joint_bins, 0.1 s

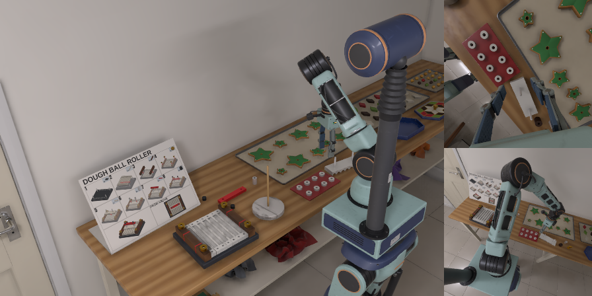R joints -7 42 -52 110 45 50 40, 419 -253 127, 2 0 -100, 94 -34 1, 66. Torso joints 448. Base. Camera -659 1147 1210, 68 -52 -52, -64 -77 -6

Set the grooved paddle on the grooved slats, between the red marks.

141 131 131 123 127 128 116 129 128 128 128 128
